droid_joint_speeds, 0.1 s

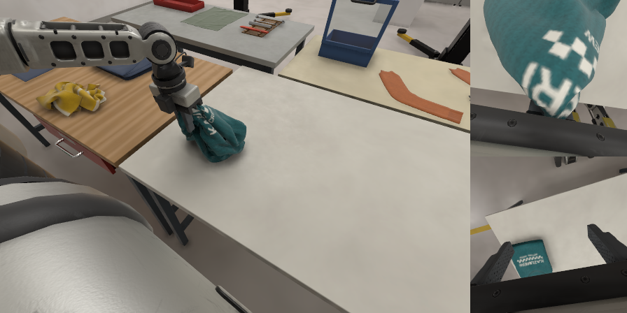R joints 14 141 16 96 -34 109 -163, 269 -340 1368, 0 0 -100, 0 100 0, 110. L joints 95 84 -106 111 88 -75 30, 375 388 976, 7 -7 -100, 5 -100 7, 8. Torso joints 482. Base. Head 35 50. Camera 103 44 1350, 53 37 -77, 57 -82 0

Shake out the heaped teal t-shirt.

[0.00, 0.00, 0.00, 0.00, 0.00, 0.00, 0.00, 0.00, 0.26, 0.00, 0.36, 0.05, 0.31, -0.47, 0.04, 0.95, 0.000, 0.000, 0.000, 0.00, 0.00, 0.00]
